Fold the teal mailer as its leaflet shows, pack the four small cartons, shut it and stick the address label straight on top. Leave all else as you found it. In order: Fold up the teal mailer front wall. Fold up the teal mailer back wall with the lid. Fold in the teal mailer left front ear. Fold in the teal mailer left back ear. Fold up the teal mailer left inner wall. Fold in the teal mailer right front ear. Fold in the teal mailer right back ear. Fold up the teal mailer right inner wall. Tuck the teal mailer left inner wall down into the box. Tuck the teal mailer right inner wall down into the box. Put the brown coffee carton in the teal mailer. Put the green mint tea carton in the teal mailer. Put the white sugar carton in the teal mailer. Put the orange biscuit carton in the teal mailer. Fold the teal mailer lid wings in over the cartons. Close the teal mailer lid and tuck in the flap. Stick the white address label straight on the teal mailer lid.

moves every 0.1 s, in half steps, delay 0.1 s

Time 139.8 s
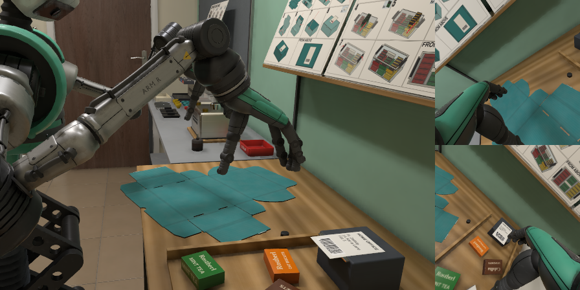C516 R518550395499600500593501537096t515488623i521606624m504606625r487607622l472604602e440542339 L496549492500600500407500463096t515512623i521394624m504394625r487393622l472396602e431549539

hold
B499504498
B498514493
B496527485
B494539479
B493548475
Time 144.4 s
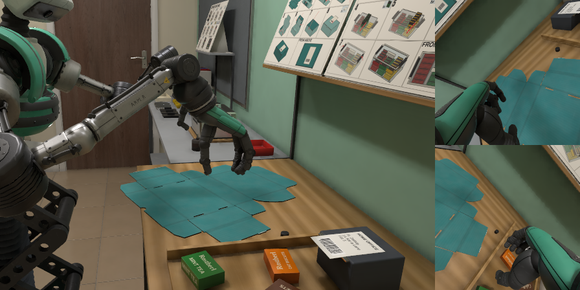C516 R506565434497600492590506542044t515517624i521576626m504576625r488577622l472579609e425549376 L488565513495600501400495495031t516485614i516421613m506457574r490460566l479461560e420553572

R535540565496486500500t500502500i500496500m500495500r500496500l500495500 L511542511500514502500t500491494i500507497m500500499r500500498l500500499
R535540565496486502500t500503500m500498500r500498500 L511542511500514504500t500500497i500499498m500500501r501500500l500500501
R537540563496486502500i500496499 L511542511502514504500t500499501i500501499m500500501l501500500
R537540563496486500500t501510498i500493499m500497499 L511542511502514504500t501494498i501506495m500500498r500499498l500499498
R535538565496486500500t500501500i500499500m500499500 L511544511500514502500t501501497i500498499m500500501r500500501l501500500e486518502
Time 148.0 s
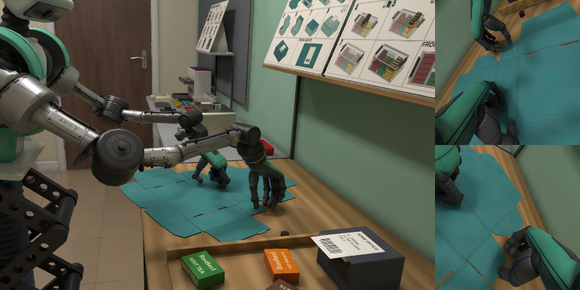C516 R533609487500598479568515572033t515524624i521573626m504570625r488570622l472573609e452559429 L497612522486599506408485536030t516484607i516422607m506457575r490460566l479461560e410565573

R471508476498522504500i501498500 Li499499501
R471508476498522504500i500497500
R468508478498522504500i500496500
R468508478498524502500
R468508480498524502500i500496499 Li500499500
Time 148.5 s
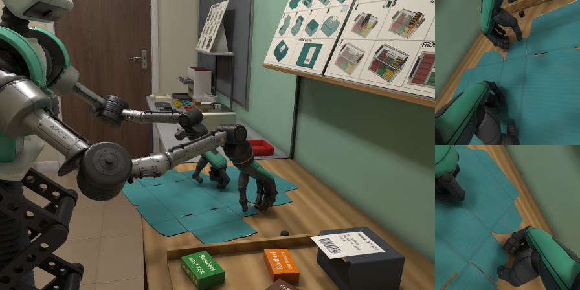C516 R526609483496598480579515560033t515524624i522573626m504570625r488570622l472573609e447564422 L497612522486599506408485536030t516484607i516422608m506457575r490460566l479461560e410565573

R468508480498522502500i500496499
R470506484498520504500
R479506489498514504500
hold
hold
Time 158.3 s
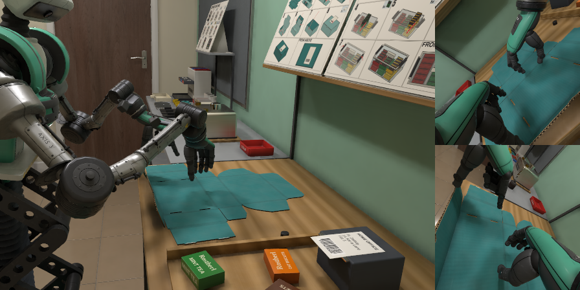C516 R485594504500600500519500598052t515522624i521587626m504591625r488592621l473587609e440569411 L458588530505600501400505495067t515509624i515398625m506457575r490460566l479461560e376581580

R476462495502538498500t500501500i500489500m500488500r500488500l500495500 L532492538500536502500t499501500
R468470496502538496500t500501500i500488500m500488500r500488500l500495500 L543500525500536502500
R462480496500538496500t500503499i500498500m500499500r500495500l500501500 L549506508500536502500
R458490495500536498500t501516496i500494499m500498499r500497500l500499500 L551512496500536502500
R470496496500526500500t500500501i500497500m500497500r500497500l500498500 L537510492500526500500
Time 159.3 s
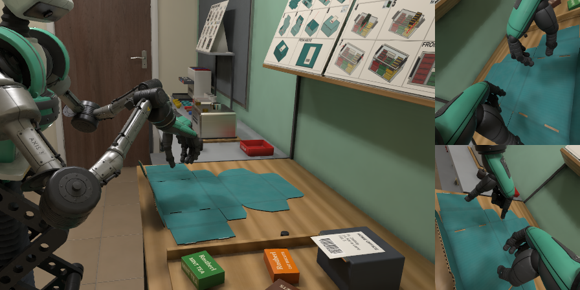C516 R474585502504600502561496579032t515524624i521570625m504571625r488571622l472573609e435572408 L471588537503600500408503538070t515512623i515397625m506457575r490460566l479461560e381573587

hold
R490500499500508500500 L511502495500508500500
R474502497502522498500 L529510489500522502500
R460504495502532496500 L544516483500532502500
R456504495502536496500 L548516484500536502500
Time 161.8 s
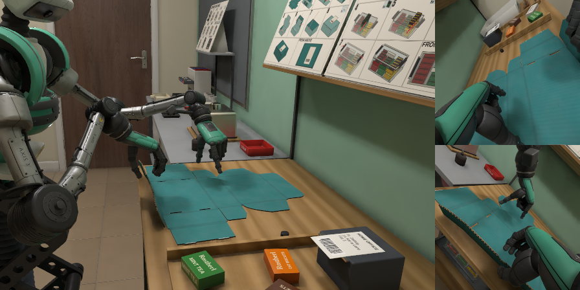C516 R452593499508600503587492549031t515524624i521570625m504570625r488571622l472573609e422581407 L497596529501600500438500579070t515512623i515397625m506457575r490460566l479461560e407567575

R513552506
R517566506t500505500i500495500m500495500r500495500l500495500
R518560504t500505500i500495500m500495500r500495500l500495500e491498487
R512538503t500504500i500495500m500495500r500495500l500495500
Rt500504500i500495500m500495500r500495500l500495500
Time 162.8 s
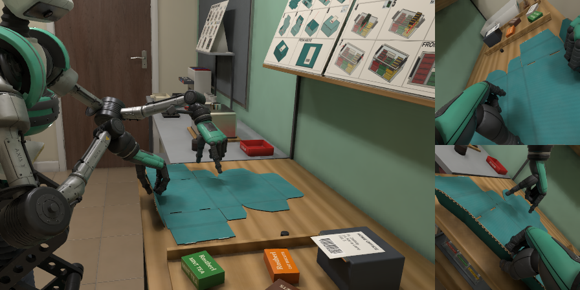C516 R456606501508600503587492549004t515537625i521556626m504556625r488556622l472558609e419581405 L497596529501600500438500579070t515512623i515397625m506457575r490460566l479461560e407567575

Rt500502499i500498499m500500499r500495500l500494500
Rt501513495i499493496m500498498
Rt502524489i499487494m500496497
Rt504530485i499483492m500493497
Rt503528486
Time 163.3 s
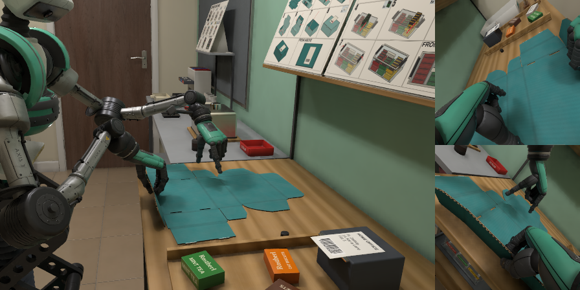C516 R456606501508600503587492549000t516541624i521555626m504553624r487550622l472552609e419581405 L497596529501600500438500579070t515512623i515397625m506457575r490460566l479461560e407567575

Ri498482492r500499499
R498500504500502502500 L500502500500500502500
R487498523497508510500t501527487i495482492 L507516505497504510500
R477496540494514517500t500527487 L515532510494508517500
R482496534496510514500r501496498 L517542512493512523500
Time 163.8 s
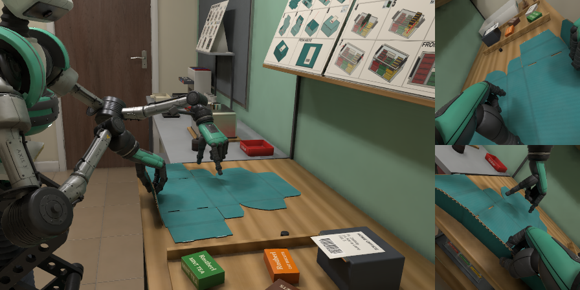C516 R454606503504600501589496546000t518541624i526554626m504552624r487550622l472551609e420582407 L498598529496600499440499580070t515512623i515397625m506457575r490460566l479461560e408567574

L515542510493510521500
L509534505496506514500
R498498498500500500500 L504528500
Ri494482491m501494497 L500526500
R502494502500500504500 L498524500
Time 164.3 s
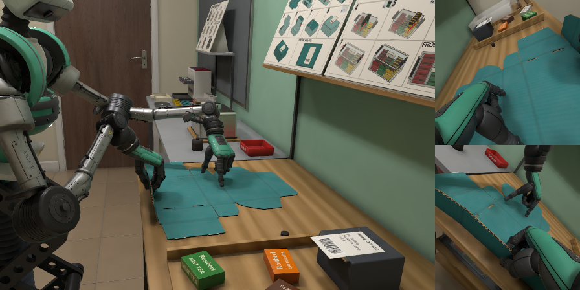C516 R453605506500600500590500543000t518541624i525554625m504552624r488549621l472551609e420584415 L500607531483598496445494583070t515512623i515397625m506457575r490460566l479461560e415563568

R510472503496500516500 L500514500
R519444506492500529500t499528486i492482491r500498499 Li500497499
R529430508492500535500 Li500496499
R537428510492500537500 L498510502
R545432509492500537500e564464570
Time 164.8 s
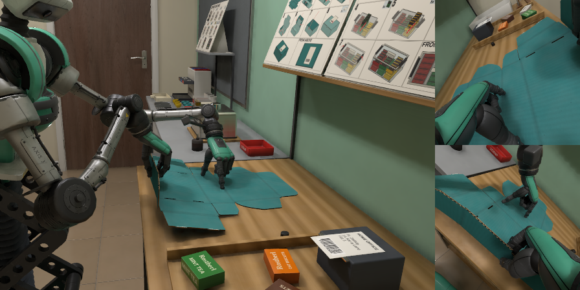C516 R456595507480598495589520542000t517540624i522553625m504551624r487549621l472551609e426583424 L500609531485599495445496583072t515512623i515394624m506457575r490460566l479461560e415564568

R551434512489498539500i498483492r501496498e582440552
R559440513490500537500e595416531
R565442516492500537500e590404523
R569450516492502537500t498528486i492482490r501498499e575406527 L498510500t501500500
R569456516494502536500e557414533 Li501499500
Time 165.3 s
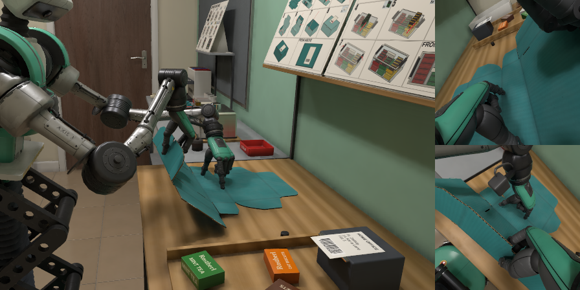C516 R468580510449585486576552539000t519539624i528552625m504550623r488548620l472551609e445567436 L500609531484599495445495583072t515513623i515394623m506457575r490460566l479461560e415564568

R549474510497502522500e534446522
R520492502i496482491e512480501 Lt501500500
R479514491504502484500e499508462
R454528484508502469500t499527487i498483492e495516427 Li501501500
R440542481508500463500i500484493e492512410
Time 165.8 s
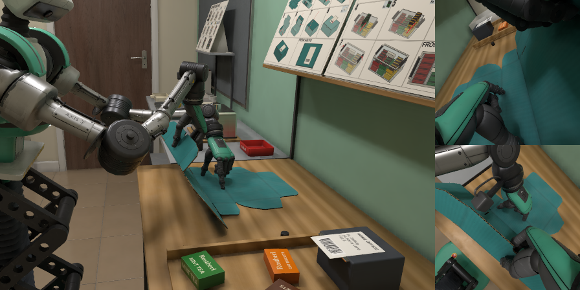C516 R471577511444581485573557538000t516541623i519553625m504552624r488549621l472551609e453556438 L500609531484599495445496583072t516512623i515393623m506457575r490460566l479461560e415564568

R440550481508500463500i502486494e485514420 L498502500
R444556483508502463500e476522433 L499468508502500500500t500501500i501502501
R447562486510502463500e470528444 L500428518500498498500
R453564488510500465500t499527487i499484492m500493496 L500406532497496492500t499500500i500501501
R459566491508500465500 L497416546495494489500
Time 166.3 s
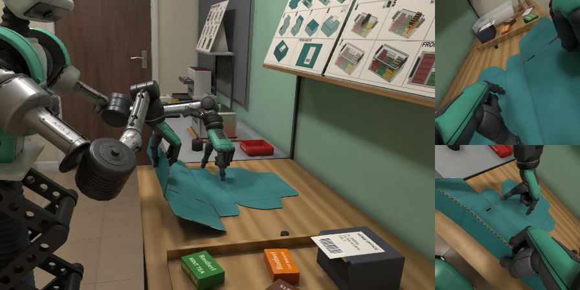C516 R458591507474596493587526542000t517540624i522553625m504552624r488549621l472551609e448562419 L500600533486599495444496583072t516513623i516394624m506457575r490460566l479461560e414563570

R467570492508500465500t497527487i496483492 L496452570493492487500i499500500
R474570495508500465500i492482491m501495497r500498499e459532469 L493488592493492487500
R488554497505500476500e468526480 L492514602493492487500
R500532500t497529486i496484492 L492518602494492485500
R506514501i497485493r501496498 L492520602494490485500
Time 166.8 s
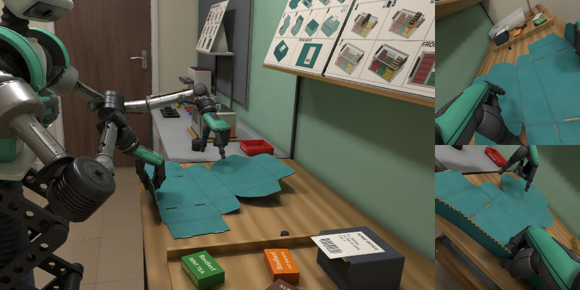C516 R453606506500600500591500542000t516539624i522551624m505551623r488549621l472551609e440569411 L499593554499599489439508579072t515512623i515394624m506457575r490460566l479461560e407563580

R504514498500500502500 L494520602492490485500
Ri498487494m500496498 L494522602493492487500
L494522602493492487500
Ri499487494r500497499 L494522602494492485500
Ri502489495m500495498 L495520596494492485500
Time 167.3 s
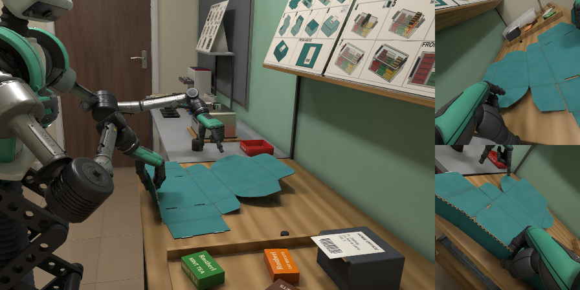C516 R453606507500600501590500543000t515539624i517552624m504551623r488549621l472551609e439569410 L497598580512598483435521573072t515512623i515394624m506457575r490460566l479461560e399564587

L497512560497494492500
Ri500487494r501496498 L501504522
hold
hold
hold
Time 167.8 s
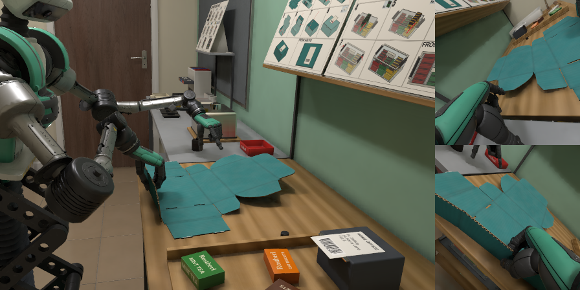C516 R453606507500600501590500543000t515539624i520552624m504551623r488550621l472551609e439569410 L497600590518596481434526570072t515512623i515394624m506457575r490460566l479461560e397563589

hold
L502502500
L504504500
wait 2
L502500500
hold
R504506496498494500500
R502492498498482496500
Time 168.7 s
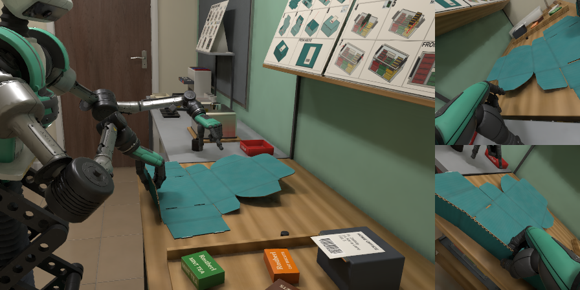C516 R453606507500600501590500543000t515539624i520552624m504551623r488550621l472551609e439569410 L497600590518597481434526570072t515512623i515394624m506457575r490460566l479461560e398563589

R502486500501484494500
R500486500500500496500
R500494498500512498500i500485493m501493496r500497499
R498498500500518500500
R500500500500520500500
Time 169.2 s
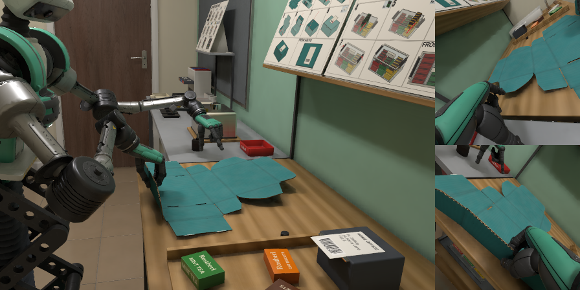C516 R453604506503600501588497547000t515540624i520553625m504552624r488550621l472551609e440568409 L497600590518597481434526570072t515512623i515394624m506457575r490460566l479461560e398563589

R500500498500520500500t500527487m500493497r501495498
R500504498500514500500
R500510500
R500516500
R500518500
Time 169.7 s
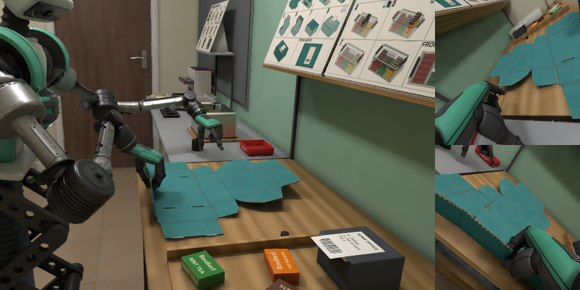C516 R453605506503600500594497535000t516540624i522553625m505552624r488550622l472551609e439571413 L497600590518597481434526570072t515512623i515394624m506457575r490460566l479461560e398563589

R500514498500496500500
R500512498500486502500e506490485
R500512498498484502500e506488483
hold
hold
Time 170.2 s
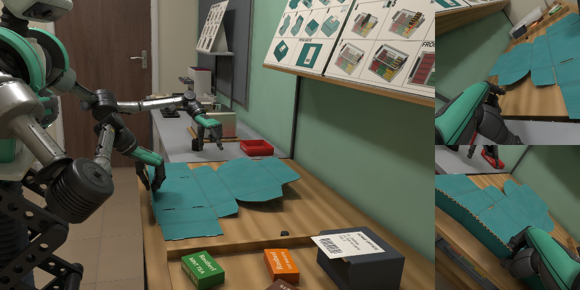C516 R453606506504600501591496541000t516540624i522553625m505551624r488548621l472551609e439569411 L497600590518597481434526570072t515512623i515394624m506457575r490460566l479461560e398563589

hold
hold
Lt518491502i501493497m500500505r500500501
Lt548461497i504482491m498489531r499502514l500501504
Lt560431480i509469480m497446550r496476546l496492529
Lt539411460i509468477m498402530r493425548l486458544
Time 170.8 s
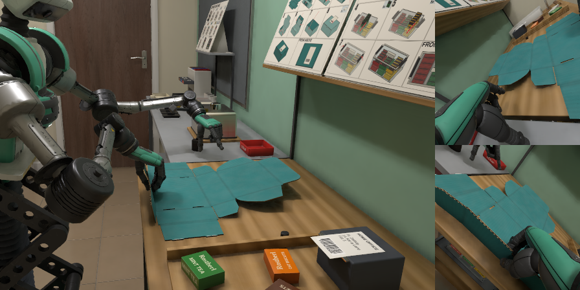C516 R453606506504600501591496542000t516540624i522553625m505551623r488548621l472551609e439569410 L497600590518597481434526570065t534503625i516389622m506457584r490461569l479461561e398563589

Lt497417454i508478482m500401496r493395515l478425525
Lt478446468i504491491l483425498
Lt482476485i502497496l494457485
Lt491493496i500500499m500495494r500491490l500486490
L502506500t495498500i501496494l501495494
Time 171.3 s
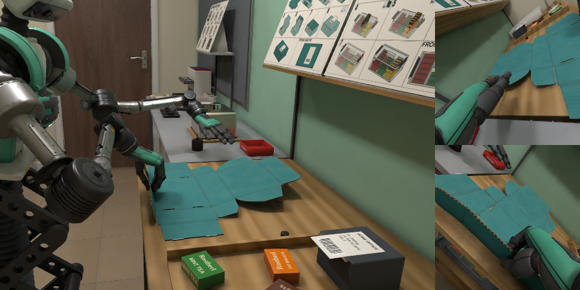C516 R453606506504600501591496542000t516540624i522553625m505551623r488548621l472551609e439569410 L497600590518597481434526570029t560399576i526361602m504348604r483358601l459383591e398563589

L508532501
R500512498500500504500 L514560502500498500500t498499500r500499499l501497497
R508512501496498518500 L514576498t500499499
R514514504492498531500 L511576491500498500500i500497496
R518514504490498537500 L511564473500498500500
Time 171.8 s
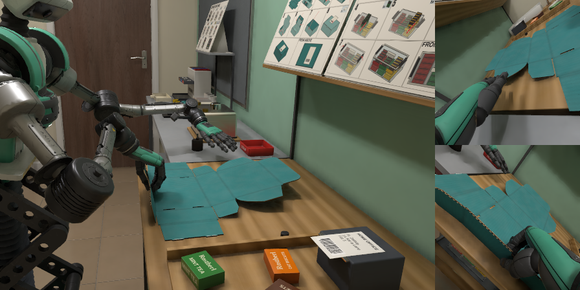C516 R454606506500600500591500543000t516540624i522553625m505551623r488548621l472551609e440569411 L499610590518596481433526569028t556397575i527359601m504347602r483355597l460377585e401563585

R518514504489498539500 L513548455t501500500i500501500
R518516504489498541500 L517528440500496500500i500497496
R518516504490500537500 L520504434500498500500t499500500
R512514503493500523500 L516466454502510500500t498499500
L509434479504524502500t499500500
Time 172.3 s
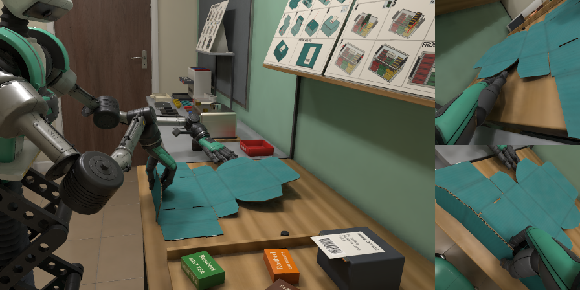C516 R457607507468594491585533542000t516539624i522552624m505550623r488547620l472551609e443568417 L503620578519596482432526568028t556396575i526360601m504347602r483355597l460377585e402568580

L501416490505528505500
L498414484505528505500m501499500e522460517
L491418477505528505500i500501500
R496512500500498502500 L485420472505528505500i501496495
R496512500t499529485i498486494m500496497r499500500 L475426469505528505500
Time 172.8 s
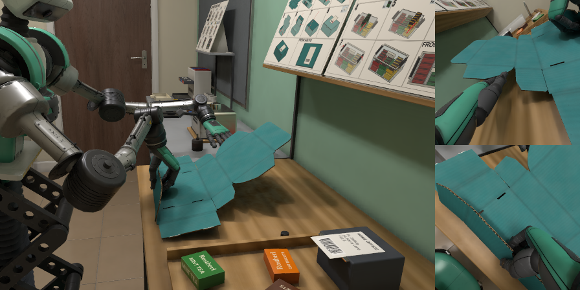C516 R457607507464593490583536541000t516539624i522552624m505550623r488546620l472551609e444567418 L502601573512598483448521583028t555396575i525361602m504346602r483355597l460377585e407560583

L465428470506528503500i502493491
L451440474506526503500i502495493
R498512500500500498500t499529486i499487495 L438452479506524503500i502496493
R492512497503500488500 L428472479504516504500i501496493
R488512497505500476500 L424490479502510502500i501497493
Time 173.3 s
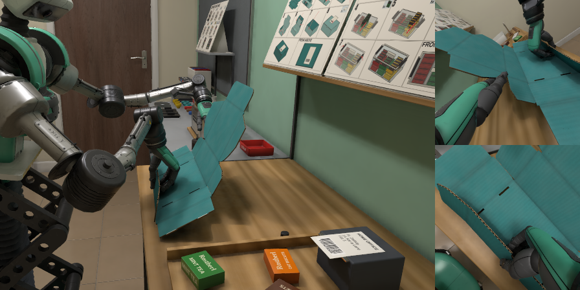C516 R457607508465593490584536542000t516539624i520552624m505549623r487546620l472551609e443567418 L491585566506599486468515594029t555396575i527358599m504346602r483355597l460377585e404559587

R486512496506500468500e489502475 L422514479500506498500i501500498
R485512494508498467500t503530486i501486493m500497499r501500500e489502475 L426530481501502492500i503500497
R485514494508498467500 L443538485504502484500i504501499
R487514494508500467500 L463538490507502479500i505501499
R486514496508500467500 L475534493509502475500i505500500
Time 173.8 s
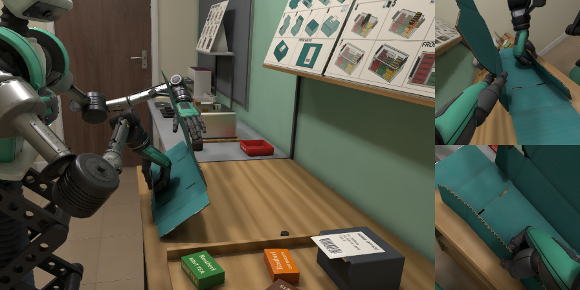C516 R455606507492600498590508544000t516539624i521553625m504550623r488547620l472551609e441568412 L473587561511599487472515595031t555396575i524354592m504346602r483355597l460377585e386567592

R486514496508498467500 L478532495509502473500i506500500
R486514496508498467500 L478532495509502473500i506500501
R488514497508500469500 L480532496509502473500i506501502
R492512497504500480500 L483532494509502473500i505502503
L483530494509502475500i507502504
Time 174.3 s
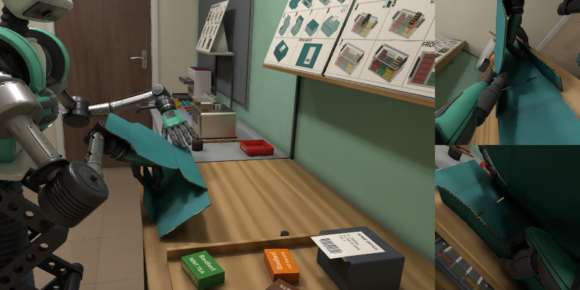C516 R453606506522597506588478543000t517540624i521553625m504550623r488547620l472551609e437571408 L468594560534594493476516596031t555396575i525353591m504346602r483355597l460377585e369571593

L488522499508502485500i508503504
R502510500498500504500 L498510502i508503505
R506508501496500514500e510492503 L511494505500504514500i509503504
R512508503493500525500 L523484507496504530500t499499500i510503504
R516508504490500531500 L535476510494502538500i510503504
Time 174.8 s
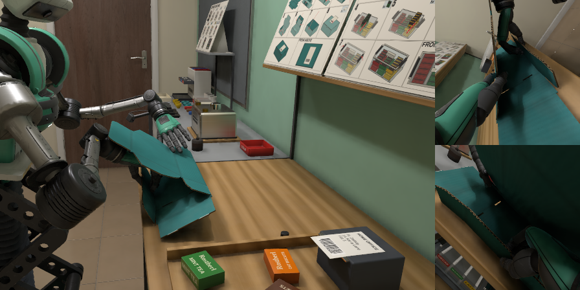C516 R452607506522597506588477543000t517540624i521554625m504551623r488547621l472551609e437571408 L467596559541591495477516596031t555396575i524354593m504346602r483355597l460377585e364572592

R514508504490498531500 L541476513492502537500t499499499i508504504
R510510501496498520500 L550476518492502535500t499499499i505505505
R506510501497500510500 L563476526492502531500t500500499i504504504
Rt502528486r500498499 L578480541495500524500t499500500i503503503
L584490556496496514500i502502502
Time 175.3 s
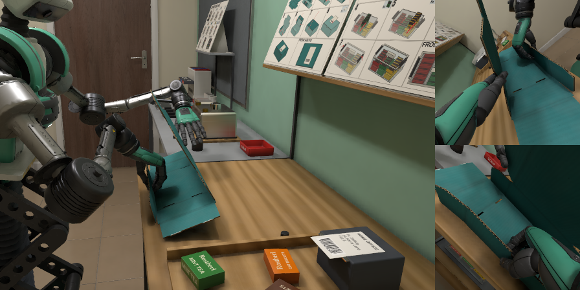C516 R454606507504600501590496544000t517540624i521553625m504551623r488547621l472551609e439569410 L477591563510599488473515595029t556396574i533358598m504346602r483355597l460377585e389566591

L572506575496486504500i500500501
L552518589496480498500t501500500i499499499
L524522602498482496500t501500500i495498498
L496516602498486498500i494499499
L458500569i494500500
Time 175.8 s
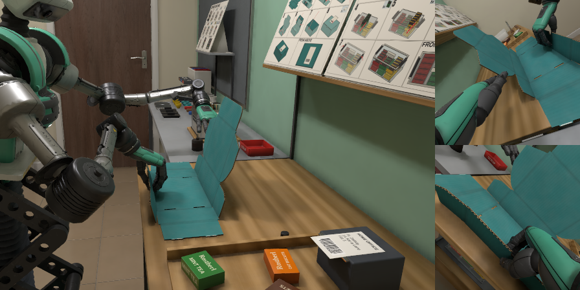C516 R454606507504600501590496544000t517540624i521553625m504551623r488547621l472551609e439569410 L492592582506599484462517591028t556396574i532360601m504346602r483355597l460377585e405556588

L424486525500494502500i497496495
L408480493497488508500
L406480481494482513500e391526537
Rt501528486i498484493m500495497 L411486465492478517500
L419494452492478517500
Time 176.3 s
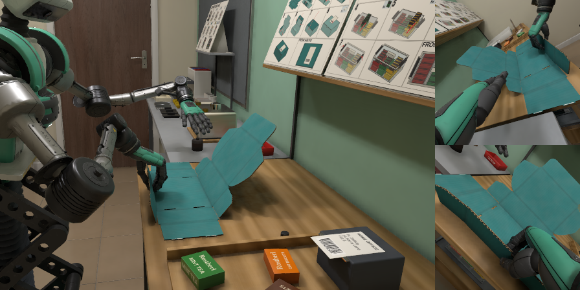C516 R454606507504600501590496544000t517540624i521553625m504551623r488547620l472551609e439569410 L474589589504598482452518586028t556396574i526359601m504346602r483355597l460377585e386561597

L422500442490478517500i500501500
L424500441490478517500i501497496
L425500439490478517500
L425500439492478517500
L423500438492478517500
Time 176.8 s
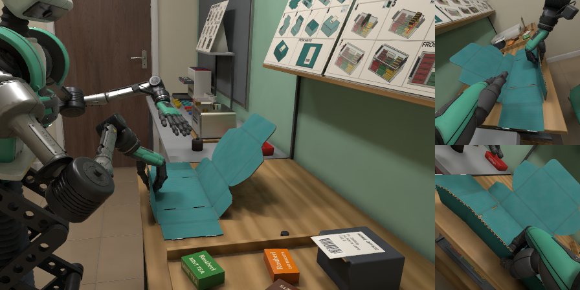C516 R454606507503600501590497544000t516540624i517553624m504551623r488547621l472551609e439569410 L453588574495597475434515573028t556396574i526360601m504346602r483355597l460377585e361563600

L425500439490478517500
L424500441490480517500i500501500
L424500441490480517500i500497496
Rt502527487r501497499 L424500441492480517500i500497496
L430502443492480517500
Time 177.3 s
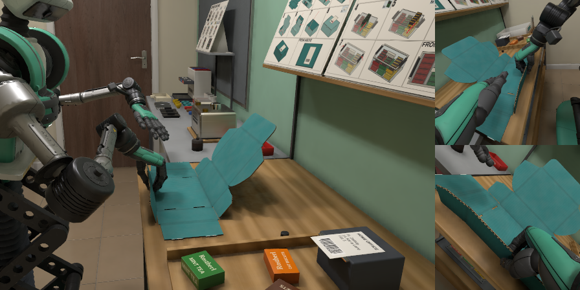C516 R454606507503600501590497544000t516540624i517553624m504551623r488547621l472551609e439569410 L433587558487593465419510558027t556396574i526361602m504346602r483355597l460377585e340562596

L456502463495488511500
L484500486
L500500500500500502500
hold
Lm500498497
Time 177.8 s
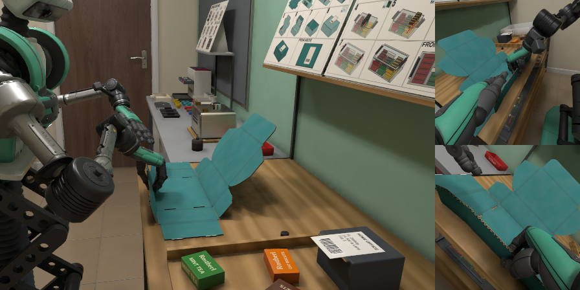C516 R454606507504600501590497544000t516540624i517553624m504551623r488547621l472551609e439569410 L423587550484591461413506549028t556396574i526360601m504346602r483355597l460377585e330563590

Lt510508504i498502501m500502503r500501502
Lt522532520i494513511m499544524r500519515l501508507
Lt515562538i491526519m500592511r504571520l506542519
Rt501527487i503483492r500498499 Lt481586545i491526516m501600474r507599487l515576501
Lt442588532i494520510m502567452r507581452l517573470
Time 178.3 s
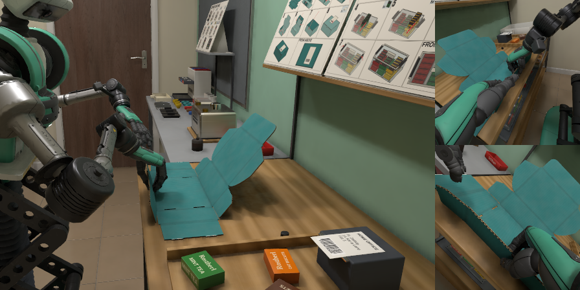C516 R454606507504600501590496544000t516540624i517553624m504551623r488547621l472551609e439569410 L423587550483590461413506549028t571412585i522369610m504369620r483366607l461382589e330563590

Lt445561514i498511505l507544460
Lt464529500l505511471
Lt487512497m501501494r500500493l504499489
L502504500t495504498m501500496
L510528503500502500500t498503499
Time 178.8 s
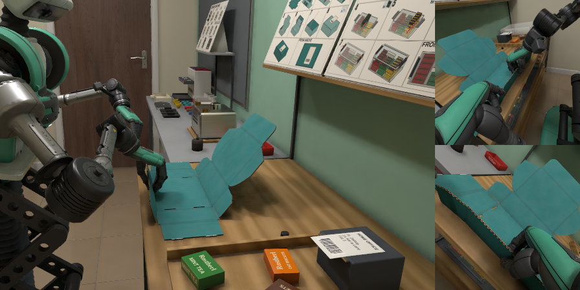C516 R454606507504600501590496544000t516540624i518553624m504551623r488547621l472551609e439569410 L423587550483590461413506549068t517509624i515395624m506457578r490460567l477462562e330563590

L519556508500504500500l501500499
L517572508500504500500
L511570505
L520542515
L539510525
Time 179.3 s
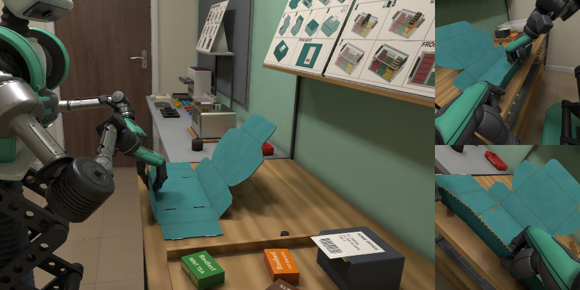C516 R454606507504600501590497544000t516540624i518553624m504551623r488547621l472551609e439569410 L426600552482590461414506551071t515513623i516395624m507457575r490460566l479461560e332565590

Rt500526488i502483493 L556492523
L559488509
L561488495i499498499
Ri503482492 L558490483
L554494470i499496498
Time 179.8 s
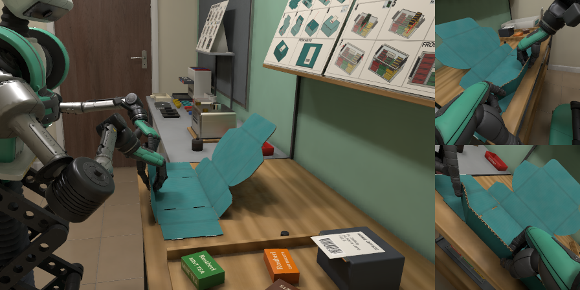C516 R454606507504600501590496544000t515540624i517553625m504551623r488547621l472551609e439569410 L438600555482590461415505552071t515513623i516397625m507457575r490460566l479461560e345567594

L545496459
L532496449i500493497
L521498442
L505500438i500492497
L495502443i500492497
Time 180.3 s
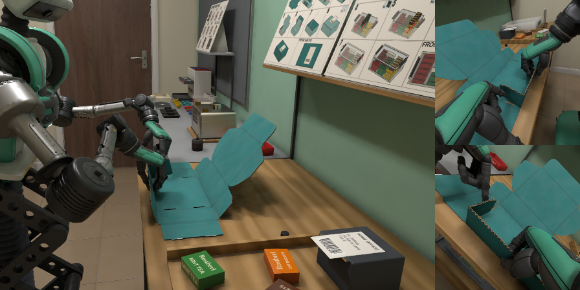C516 R454606507504600501590496544000t515540624i518553625m504551623r488547621l472551609e439569410 L448599544482590461414505552070t515513623i515397625m507457575r490460566l479461560e356571593

L492502463
L497498492
L499482528i501497499
L501468559500498502500i501499499e494484515
L511470576502496502500i501500500
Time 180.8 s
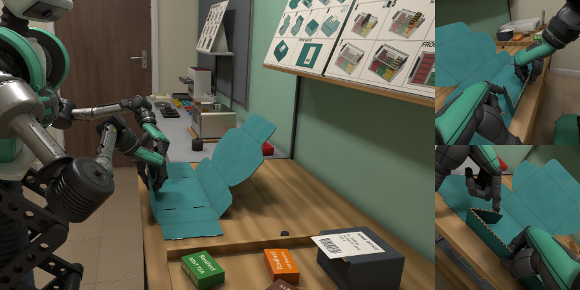C516 R454606507504600501590496544000t515540624i518553625m504551623r488547621l472551609e439569410 L447599537483591461414506551074t515513623i514391622m507457575r490460566l479461560e356572592

L519484581502496504500i501503501
L524492585i500503502
L526496584502496504500
L537500579
L546506572502496502500
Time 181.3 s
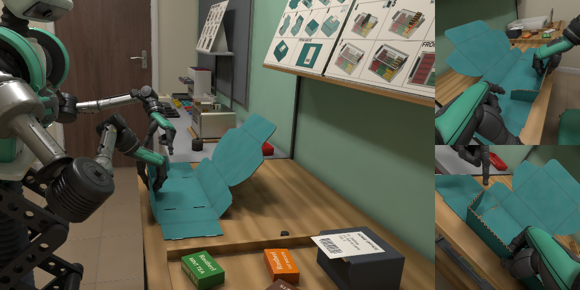C516 R454606507504600501590496544000t515540624i518553625m504551623r488547621l472551609e439569410 L452594559482590461413503548073t515513623i515393623m507457575r490460566l479461560e359567596

L559512561502496502500i500501500
L563516550502496502500
L543512529
hold
hold
